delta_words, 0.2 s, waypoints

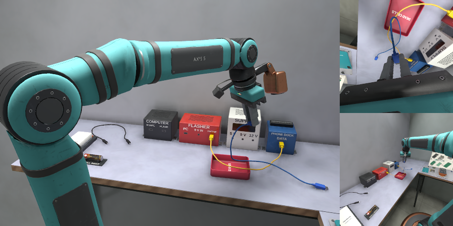R 257 349 856, 30 95 12, -40 1 92, 16. Camera 543, 0 36 93, 100 0 0

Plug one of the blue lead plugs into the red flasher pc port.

R left 51 down 14 away 29 ccw 22 close 16
